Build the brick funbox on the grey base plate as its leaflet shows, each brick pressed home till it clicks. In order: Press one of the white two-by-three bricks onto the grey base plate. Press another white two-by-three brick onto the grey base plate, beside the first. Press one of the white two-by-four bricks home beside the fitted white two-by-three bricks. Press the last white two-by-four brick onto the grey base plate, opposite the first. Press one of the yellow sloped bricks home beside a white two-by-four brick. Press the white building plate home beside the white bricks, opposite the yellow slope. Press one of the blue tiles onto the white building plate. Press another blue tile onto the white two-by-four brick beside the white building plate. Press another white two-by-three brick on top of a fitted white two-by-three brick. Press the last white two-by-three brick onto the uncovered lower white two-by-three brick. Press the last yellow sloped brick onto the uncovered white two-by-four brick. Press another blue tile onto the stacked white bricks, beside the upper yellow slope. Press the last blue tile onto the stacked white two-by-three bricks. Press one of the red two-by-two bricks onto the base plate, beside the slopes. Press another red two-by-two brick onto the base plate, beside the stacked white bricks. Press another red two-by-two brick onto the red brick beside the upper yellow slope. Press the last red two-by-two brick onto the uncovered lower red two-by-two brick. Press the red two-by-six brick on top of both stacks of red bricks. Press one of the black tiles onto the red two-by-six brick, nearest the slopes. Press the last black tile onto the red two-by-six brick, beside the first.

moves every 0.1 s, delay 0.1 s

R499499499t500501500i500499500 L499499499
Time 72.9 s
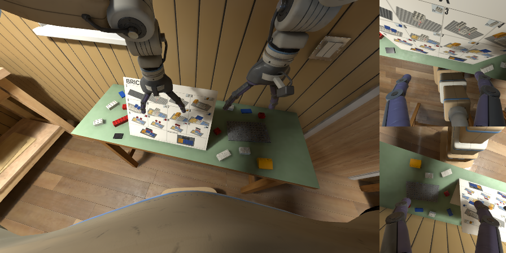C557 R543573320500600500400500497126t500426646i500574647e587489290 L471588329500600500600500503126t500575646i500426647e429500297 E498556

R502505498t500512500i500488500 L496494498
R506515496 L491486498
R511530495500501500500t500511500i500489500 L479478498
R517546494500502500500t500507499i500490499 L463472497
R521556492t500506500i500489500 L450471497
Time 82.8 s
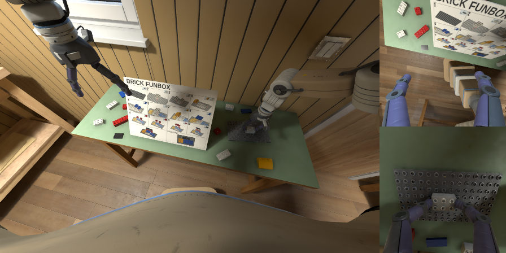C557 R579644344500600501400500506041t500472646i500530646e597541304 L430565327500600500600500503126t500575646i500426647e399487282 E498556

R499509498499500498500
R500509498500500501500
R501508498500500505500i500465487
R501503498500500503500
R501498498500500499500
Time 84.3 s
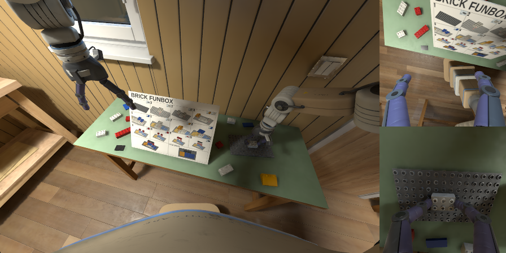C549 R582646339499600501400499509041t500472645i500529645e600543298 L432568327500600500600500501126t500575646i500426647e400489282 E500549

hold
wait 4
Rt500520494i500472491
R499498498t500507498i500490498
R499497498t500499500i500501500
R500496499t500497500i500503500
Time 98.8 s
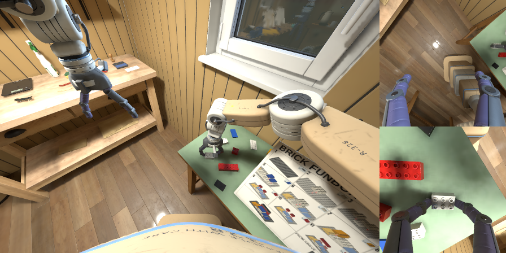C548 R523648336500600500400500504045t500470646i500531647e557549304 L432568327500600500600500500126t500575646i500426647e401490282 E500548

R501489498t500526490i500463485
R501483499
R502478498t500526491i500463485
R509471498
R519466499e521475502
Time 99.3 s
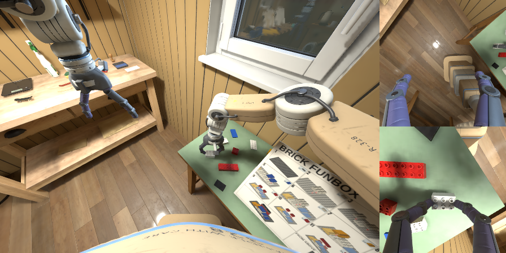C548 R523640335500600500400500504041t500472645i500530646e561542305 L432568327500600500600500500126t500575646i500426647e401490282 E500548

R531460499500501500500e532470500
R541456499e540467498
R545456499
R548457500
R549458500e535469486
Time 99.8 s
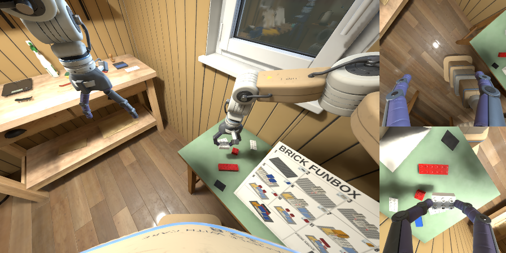C548 R542619336500600501400500505041t500472645i500530646e583526303 L432569327500600500600500500126t500575646i500426647e400490282 E500548

R549458500e531467483
R548459499e527472482
R544462499e521475482
R534471499e512479486
R524479499e505485491
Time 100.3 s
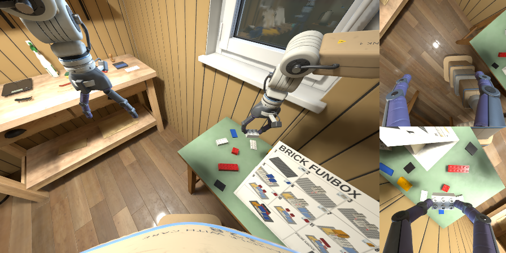C548 R567597336499600501400499505041t500472645i500530646e598510293 L432568327500600500600500500126t500575646i500426647e400490282 E500548

R512489499
hold
hold
hold
hold
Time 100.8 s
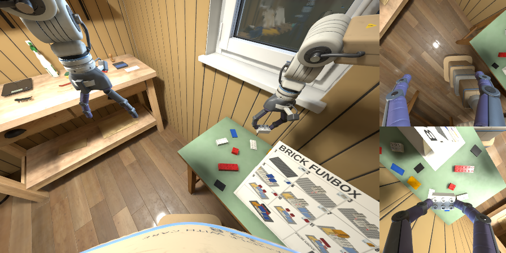C548 R571594336500600500400500505041t500472645i500530646e598508291 L432568327500600500600500500126t500575646i500426647e400490282 E500548

hold
R499499499
hold
R499498499
hold
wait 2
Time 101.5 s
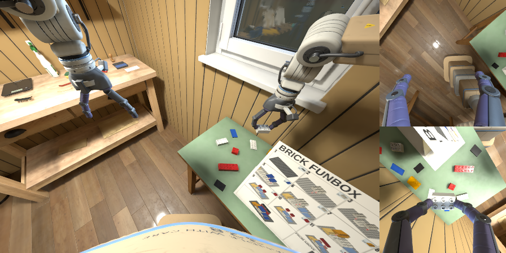C548 R571594337500600500400500505041t500472645i500530646e598508292 L432568327500600500600500500126t500575646i500426647e400490282 E500548

B500499497
B499496487
R500499498 B499492472
B498488458
B497485447
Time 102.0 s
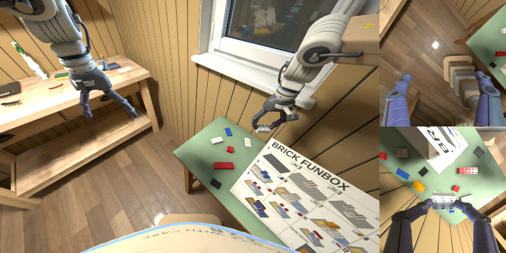C548 R571594336500600500400500505041t500472645i500530646e599508291 L433568327500600500600500500126t500575646i500426647e401490282 E500548

B496482437
B496480431
B496478426
B496479428
B496480430
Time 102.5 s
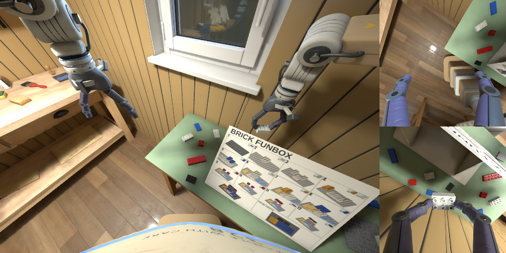C548 R571594336500600500400500505041t500472645i500530646e598508291 L432568327500600500600500500126t500575646i500426647e400490282 E500548

B496482437
B497484446
B498487458
B498492472
B499496486
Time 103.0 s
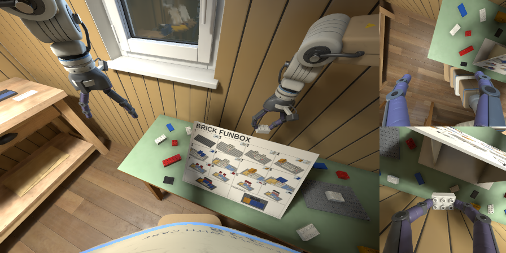C548 R570594337500600500400500505041t500472645i500530646e597508292 L432568327500600500600500500126t500575646i500426647e399490282 E500548

hold
hold
hold
hold
R510502495
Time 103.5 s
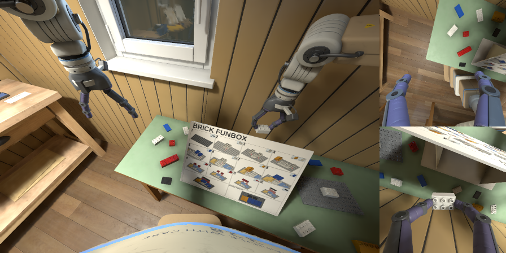C548 R571594337500600500400500505041t500472645i500530646e598508292 L432568327500600500600500500126t500575646i500426647e400490282 E500548

R520506491
R534511487500501500500
R545515483
R551517480500502500500
R553518480500502500500
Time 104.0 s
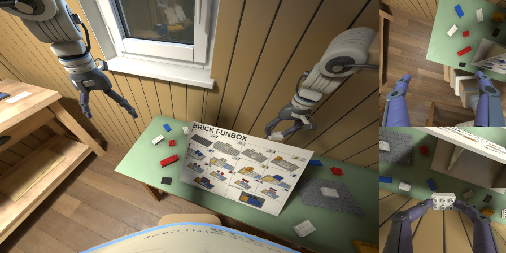C548 R590601330500600500400500507041t500472645i500530646e613513283 L432568327500600500600500500126t500575646i500426647e400490282 E500548

R553518480500502500500e527512477
R553518479500502499500e525513476
R552517479500503499500e523520478
R552518478500503499500e521520477
R551518475500503499500e519520476
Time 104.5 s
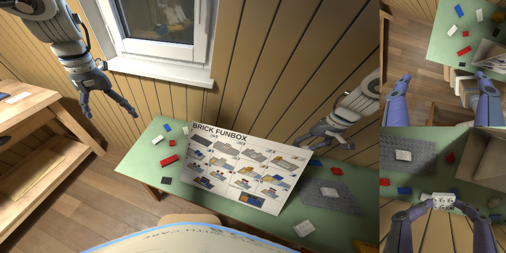C548 R619612319499600500401499511041t500472645i500530646e627522269 L432568327500600500600500500126t500575646i500426647e400490282 E500548

R548517472500502499500e517521475
R543518466500502499500
R538517461500503499500
R529517454
R520518450500502499500
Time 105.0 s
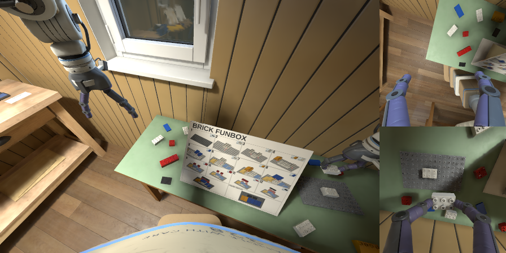C548 R642622300499600500401499515041t500472645i500530646e636533250 L432568327500600500600500500126t500575646i500426647e400490282 E500548

R514524453
R509530461500502500500
R505529475
R502522489
R500511496500500499500
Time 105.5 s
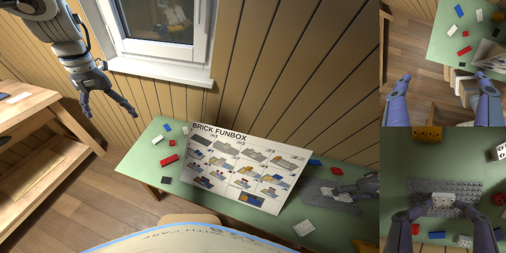C548 R647637283499600500402499518041t500472645i500530646e638541238 L432568327500600500600500500126t500575646i500426647e400490283 E500548

R499502498
Ri500462484
hold
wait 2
R499497500
R498497500
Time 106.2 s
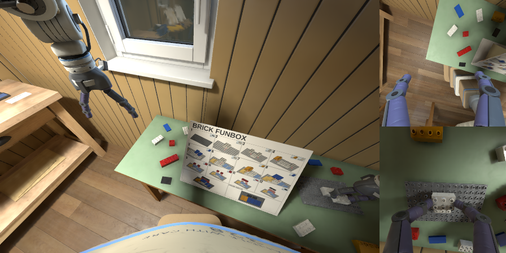C548 R647638283500600500402500518041t500472646i500530646e638541237 L432568327500600500600500500126t500575646i500426647e400490283 E500548

hold
R499498499
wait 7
R499498498
hold
hold
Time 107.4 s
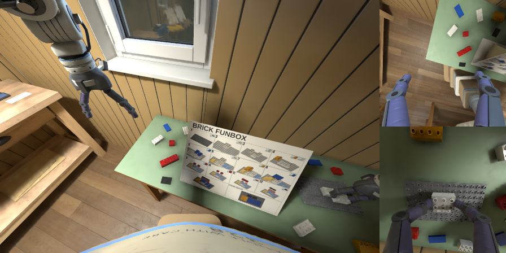C548 R647638283500600500402500518041t500472646i500530646e638541237 L432568327500600500600500500126t500575646i500426647e400490283 E500548

hold
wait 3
R499508497
R500516496
R500514498
R500508501
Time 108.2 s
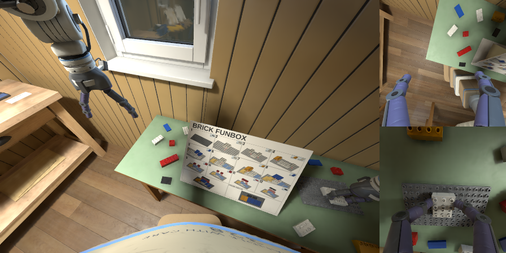C548 R647643282500600500402500518041t500472646i500530646e638540240 L432568327500600500600500500126t500575646i500426647e400490283 E500548

R499504501
R499503499
hold
hold
hold
hold
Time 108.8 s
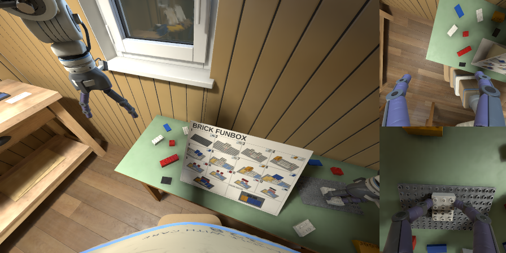C548 R647645283500600500402500518041t500472645i500530646e638540242 L432568327500600500600500500126t500575646i500426647e400490283 E500548

hold
R499502499
R499505499
R499507499
R499509498
R499508499500500499500i500464486
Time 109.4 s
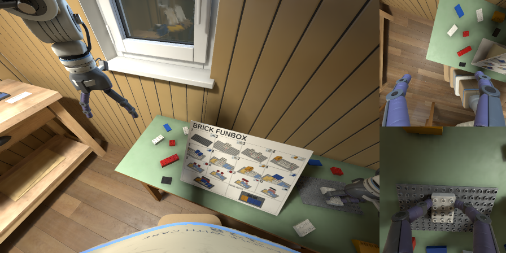C548 R648647283500600500402500518041t500472645i500529645e638540244 L432568327500600500600500500126t500575646i500426647e401490283 E500548

R499509499500500498500
R500509498500500501500
R500507498501500505500
R500502498501500503500
R500497498500500499500
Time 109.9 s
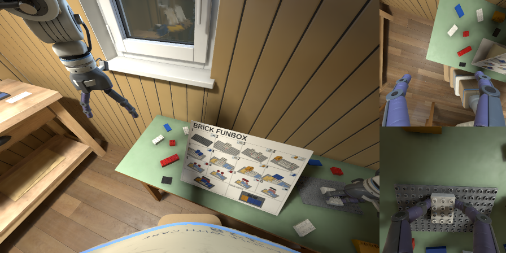C548 R648647283498600501402498518041t500471645i500529645e638540243 L432568327500600500600500500126t500575646i500426647e401490283 E500548

R500497499
R499498499
hold
hold
hold
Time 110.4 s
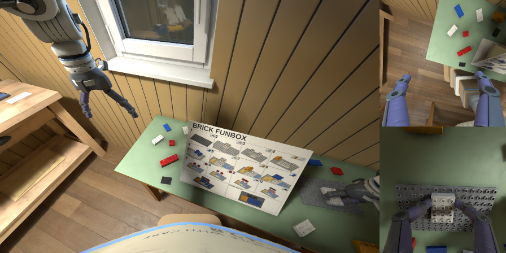C548 R647647283500600500402500518041t500471646i500529645e638540242 L432568327500600500600500500126t500575646i500426647e400490283 E500548

R499497499t500520494i500472491
Rt500507498i500490498
R499496499t500499500i500501500
R499495499t500497500i500503500
R499493499t500495500i500504500
R499490499t500482500i500517500
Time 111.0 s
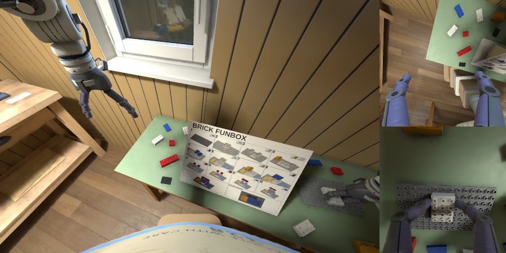C548 R647645283500600500402500518048t500468646i500532646e638540241 L432568327500600500600500500126t500575646i500426647e400490282 E500548

R499485499t500484500
R498480500t500489500i500512501
R490477508
R481475516499501500500
R473469525
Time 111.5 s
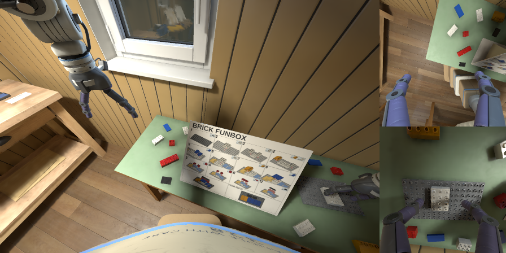C548 R643635287500600500402500518078t500453646i500547647e638540239 L432568327500600500600500500126t500575646i500426647e400490283 E500548

R467464529499501500500
R464463530e496488530
R463464530499502501500e493487534
R460465530
R458466530499501501500e486477539
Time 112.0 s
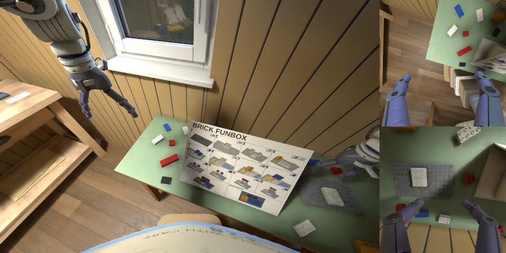C548 R624616303500600500402500521077t500453646i500547647e635533254 L432568327500600500600500500126t500575646i500426647e400490282 E500548

R457469528e483471537
R455471526e478469537
R452473524e474470536
R450476523e471472534
R447479522e467475534
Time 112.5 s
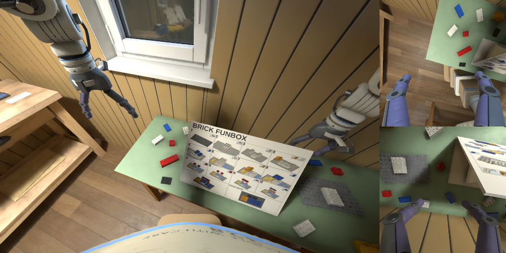C548 R600602318500600499402500521077t500453646i500547647e623517273 L432568327500600500600500500126t500575646i500426647e400490282 E500548

R446482520501499500500e465480532
R444485519
R443487518501498501500
R444491518
R444493517500499501500e452488525
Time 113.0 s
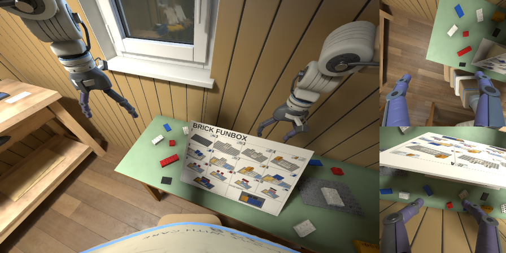C548 R570595329500600500402500519077t500453646i500547647e603509289 L432568327500600500600500500126t500575646i500426647e400490282 E500548

R444494517e449489522
R449494515501499500500e453496518
R460496511
R473497507501499501500
R487498503
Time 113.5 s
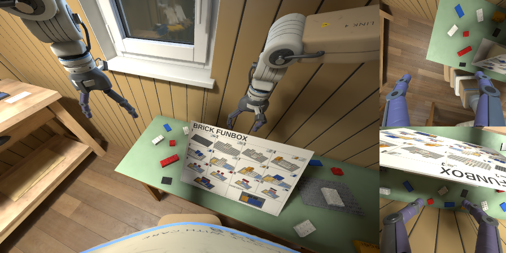C548 R547593336500600499402501518077t500453646i500547647e582507297 L432568327500600500600500500126t500575646i500426647e401490282 E500548

R497499500
hold
hold
hold
hold
R502499499
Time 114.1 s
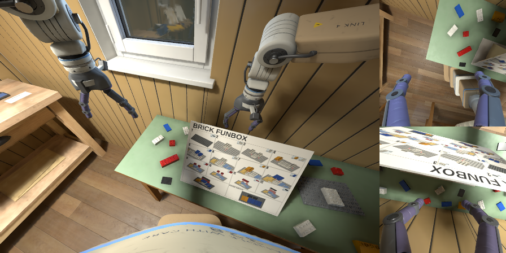C548 R545593337500600500402500518077t500453646i500547647e581507298 L432568327500600500600500500126t500575646i500426647e401490282 E500548

R503499499
hold
hold
hold
B502502503
B507508514
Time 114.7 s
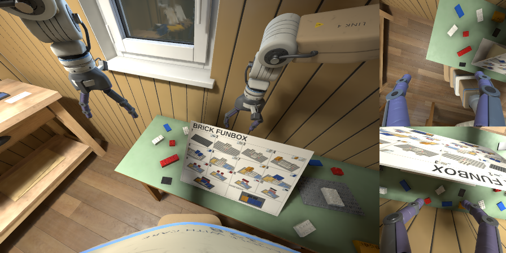C548 R546593337500600500402500518077t500453646i500547647e581507298 L432568327500600500600500500126t500575646i500426647e400490282 E500548

B515518530
B523528545
B529535558
B531539564
B533542567
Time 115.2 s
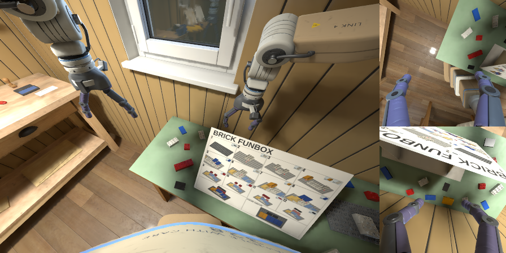C548 R545593337500600500402500517077t500453646i500547647e576507302 L432568327500600500600500500126t500575646i500426647e396490281 E500548

B531539563
B527534557
B521526544
B515517528
B506507511
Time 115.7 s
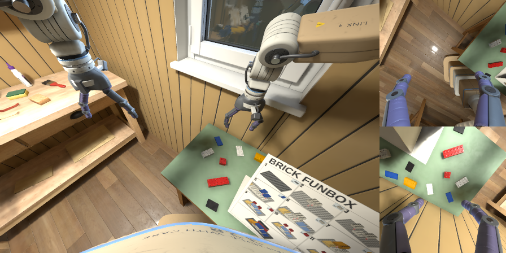C548 R546593336500600500402500517077t500453646i500547647e582507297 L433568326500600500600500500126t500575646i500426647e401489281 E500548

hold
hold
hold
hold
hold
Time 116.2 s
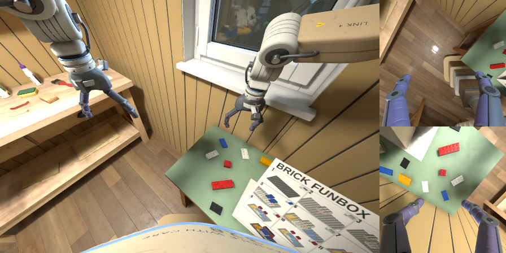C548 R546593337500600500402500517077t500453646i500547647e581507298 L432568327500600500600500500126t500575646i500426647e400490282 E500548

hold
hold
R496508498500497500500
R490520499500492500500
R483535499500486500500
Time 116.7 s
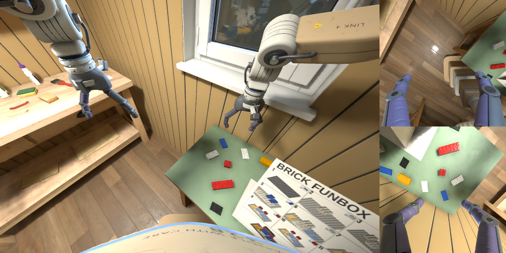C548 R544596337500600500401500514077t500453646i500547647e579509299 L432568327500600500600500500126t500575646i500426647e400490282 E500548

R477546499501482500500
R473553499501479500500
R474554499501478500500
R474555498501478501500
R477552499501480501500
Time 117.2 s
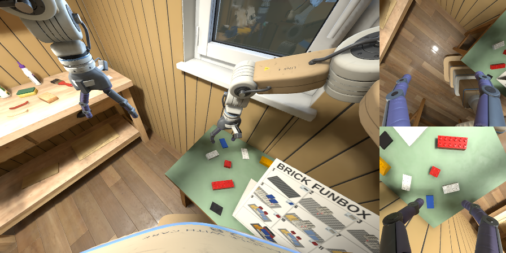C548 R532623337500600499402500478077t500453646i500547647e566527305 L432568327500600500600500500126t500575646i500426647e401490282 E500548

R484540499501484500500
R491527498501489500500e486527500
R497513498
R500504499501499501500
hold
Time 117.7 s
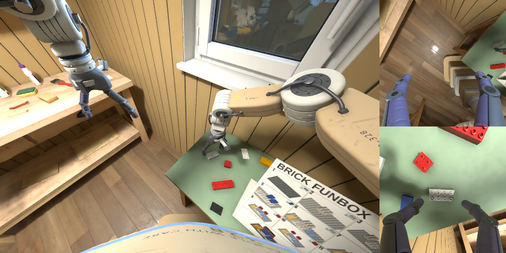C548 R525639337500600500409500458077t500453646i500547647e559538305 L432568327500600500600500500126t500575646i500426647e401490282 E500548

hold
hold
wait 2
R500499499
hold
hold
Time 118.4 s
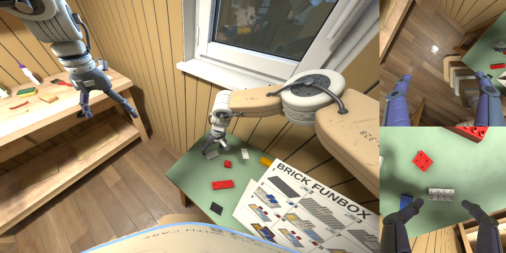C548 R525639337500600500409500458077t500453646i500547647e559538305 L432568327500600500600500500126t500575646i500426647e401490282 E500548

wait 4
R503505498
R505512497
R505515497
R503514497e498518499
R501510498
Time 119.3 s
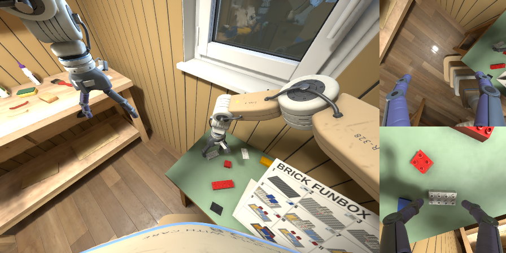C548 R526645337500600500409500458077t500453646i500547647e559544305 L432568327500600500600500500126t500575646i500426647e401490282 E500548

R502507498
R501503498
hold
hold
hold
Rt500512500i500489500
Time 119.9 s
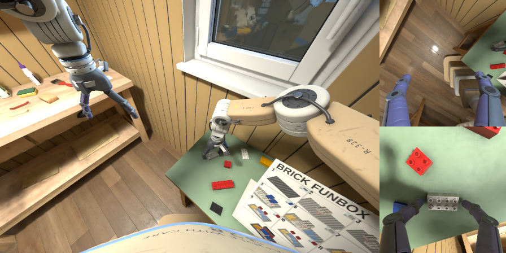C548 R527648336500600500409500458077t500453646i500547647e559546305 L432569327500600500600500500126t500575646i500426647e400490282 E500548

hold
Rt500512500i500488500
Rt500502500i500497500
Rt500510498i500483497
Rt500520495i500469492
Rt500526493i500462488
hold
Rt500527492i500460487
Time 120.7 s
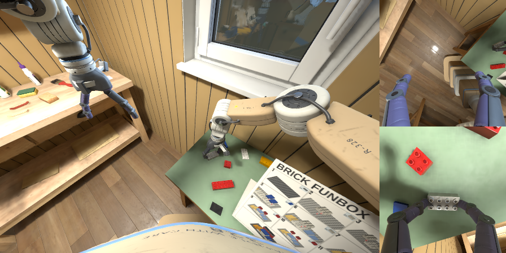C548 R527648336500600500409500458057t500464646i500538646e559546305 L432569327500600500600500500126t500575646i500426647e400490282 E500548

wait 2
R501494499
R501489499
R501483498
R502478498
R506473497499498499500
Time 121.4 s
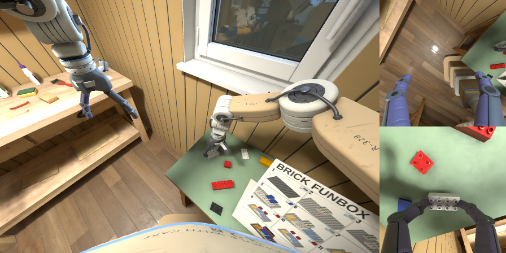C548 R527642336500600500409500458057t500464646i500538646e561542305 L432569327500600500600500500126t500575646i500426647e400490282 E500548

R512466496499495499500
R520458493500491500500
R527453491500487500500
R532450489499483500500e532461492
R533450489499480500500e531459487
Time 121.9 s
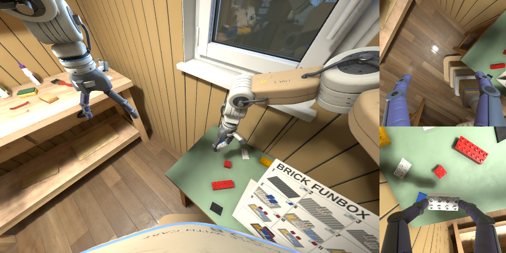C548 R538619333500600501419501441057t500464646i500538646e576523304 L432568327500600500600500500126t500575646i500426647e400490282 E500548

R534452489499478500500
R535451489499476500500
R535452489499476499500
R535452489499476499500
R535452489498477500500
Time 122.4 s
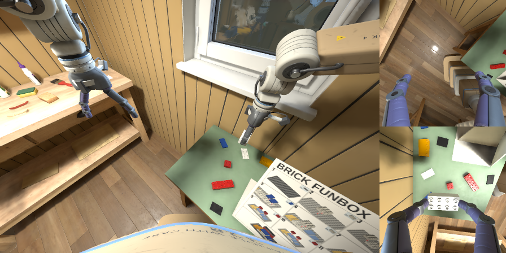C548 R556593328500600501451501413057t500464646i500538646e594504292 L432568327500600500600500500126t500575646i500426647e400490282 E500548

R534452489498479500500
R533455489499482499500e513475474
R531457490499484499500e509476474
R523466492499489499500
R516476494499493499500
